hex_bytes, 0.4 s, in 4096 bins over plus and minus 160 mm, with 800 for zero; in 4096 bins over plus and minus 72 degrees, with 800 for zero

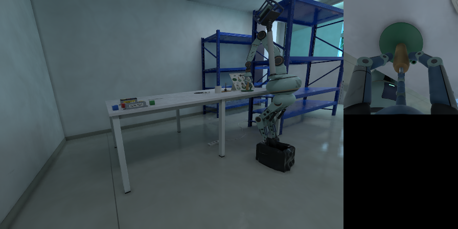R 1040 90 2017, 1 100 0, 78 0 62, 41, tips 0 -28 146, 25 13 147, -24 16 147. Base. Camera 947, -2 22 98, 100 7 0

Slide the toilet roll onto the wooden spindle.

9BB6AE4847C37F3710B3E8007F47FF8008008007EB7F67FC800800800
